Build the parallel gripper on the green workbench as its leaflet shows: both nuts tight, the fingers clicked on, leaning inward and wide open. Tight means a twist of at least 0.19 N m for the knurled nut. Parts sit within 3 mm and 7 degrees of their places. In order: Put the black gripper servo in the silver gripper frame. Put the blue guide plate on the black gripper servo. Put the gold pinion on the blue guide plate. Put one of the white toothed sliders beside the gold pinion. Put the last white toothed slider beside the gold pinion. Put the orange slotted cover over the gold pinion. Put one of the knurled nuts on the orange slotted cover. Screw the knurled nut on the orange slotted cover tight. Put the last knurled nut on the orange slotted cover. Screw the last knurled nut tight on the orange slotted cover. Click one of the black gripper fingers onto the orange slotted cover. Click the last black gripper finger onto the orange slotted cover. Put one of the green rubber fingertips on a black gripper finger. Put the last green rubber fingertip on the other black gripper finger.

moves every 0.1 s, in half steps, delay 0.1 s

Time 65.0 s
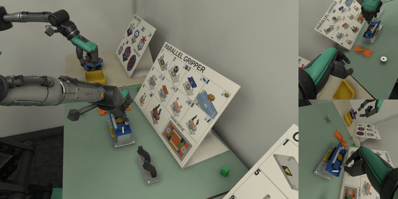C533 R479608391539590519472492596000t515536624i516556625m506545563r490543556l478542551e450522291 L435590453501600500402501520009t514470624i515437626m506456574r490460566l478460559e331549487

hold
hold
hold
hold
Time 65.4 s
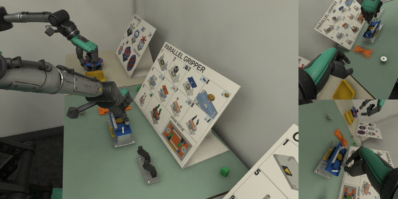C533 R479608391541590516473495596000t515536624i516556625m506545563r490543556l478542551e450518294 L435590454501600500402501520009t514470624i515437626m506456574r490460566l478460559e331549487

hold
R498500501
R498504501t503513496e505512496
R498508501e506516495
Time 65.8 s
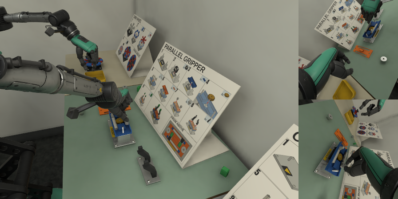C533 R479608391541590516473495596000t515536624i516556625m506545563r490543556l478542551e450518294 L435590454501600500402501520009t514470624i515437626m506456574r490460566l478460559e331549487

R499506498501500502500e505512496
R501502497e503512492
Re502510490
Re503514492
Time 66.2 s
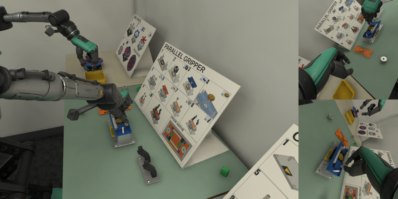C533 R479610391540590516473495596000t516536624i516556625m506545563r490543556l478542551e451521292 L435590454500600500402501520009t514470624i515437626m506456574r490460566l478460559e331549487

R500500500e503512492
R498502501e504514494
Re502506499
R498502501
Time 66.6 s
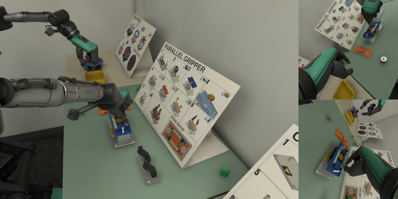C533 R479610391540590516473495596000t516536624i516556625m506545563r490543556l478542551e451524291 L435590454501600500402501520009t514470624i515437626m506456574r490460566l478460559e331549487

hold
R501502497
R501502497
hold
